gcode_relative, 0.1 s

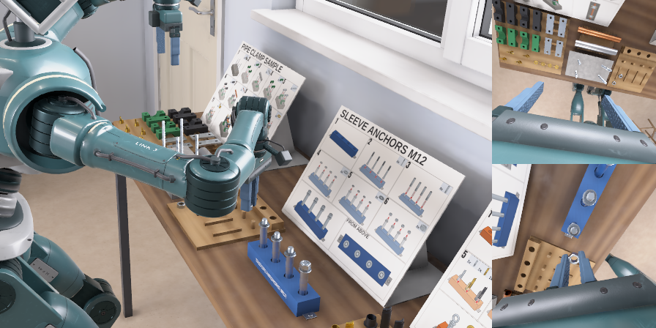R 432 -220 884, -1 0 -100, -77 -64 1, 18. L 402 253 1089, 0 0 -100, 0 -100 0, 110. Base. Camera -84 -1330 1547, 38 82 -42, 92 -40 4

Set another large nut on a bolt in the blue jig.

T1 G91 G1 X3.8 Y-21.6 Z3.3 A0.0 B-0.2 C8.0 S0.0
